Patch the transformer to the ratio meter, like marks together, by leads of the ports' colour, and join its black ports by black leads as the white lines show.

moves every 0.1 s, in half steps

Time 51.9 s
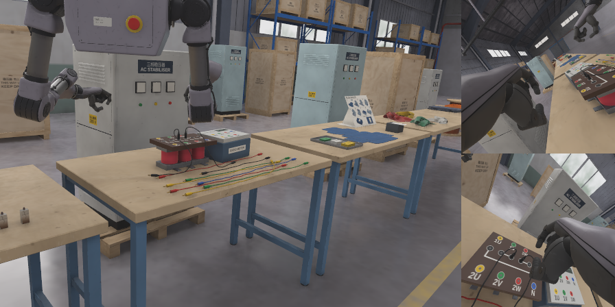C515 R458562686488598513445482581010t516529608i522564610m505543575r489540566l473537560e477552588 L359568673539580547455560434010t516471609i522436610m505456574r489460566l473462560e338553556

R525520462479540515500
R523522464480542517500
R525522465481542515500
R523522464481542515500
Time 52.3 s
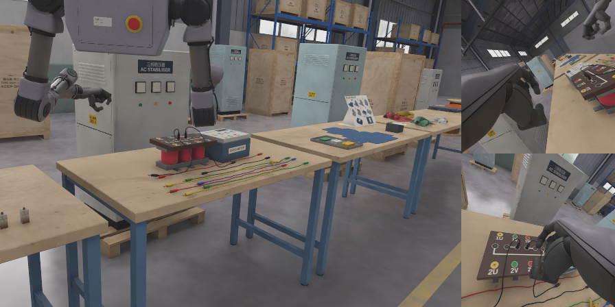C515 R462565678479598504471490595010t516529608i522564610m505543575r489540566l473537560e480554579 L360568673539580547455560434010t516471609i522436610m505456574r489460566l473462560e338553556

R523524464483542514500
R525522465484542515500
R525520465487542515500
R527520465487544515500
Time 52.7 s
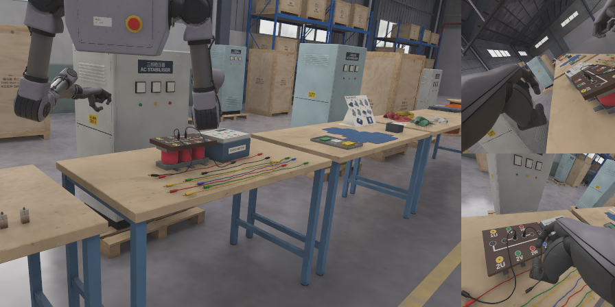C515 R467570670469595500503500600010t516529608i522564610m505543575r489540566l473537560e483554569 L359568673539580547455560434010t516471609i522436610m505456574r489460566l473462560e338553556

R526520464488544517500
R526516464490546515500
R527514465490546515500
R525512468493542515500
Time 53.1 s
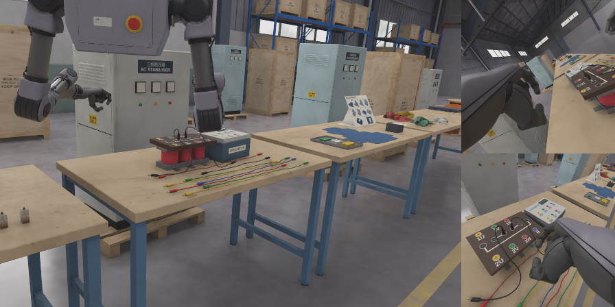C515 R472574662458591505535511593010t516529608i522564610m505543575r489540566l473537560e485554558 L360568672539580547455560434010t516471609i522436610m505456574r489460566l473462560e338553556

R526512469494538514500
R520508472497534511500
R516506479497528508500
R509504489499514504500
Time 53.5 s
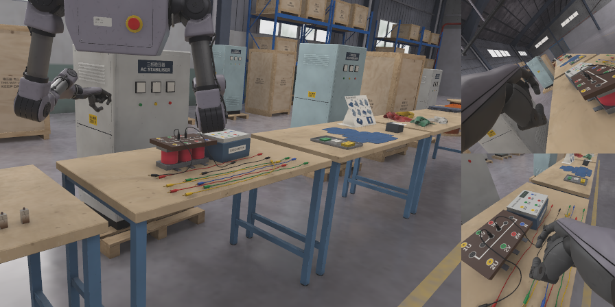C515 R477575656452587515558518580010t516529608i522564610m505543575r489540566l473537560e487552550 L360568672539580547455560434010t516471609i522436610m505456574r489460566l473462560e338553556

hold
R500498500500500500500
hold
hold
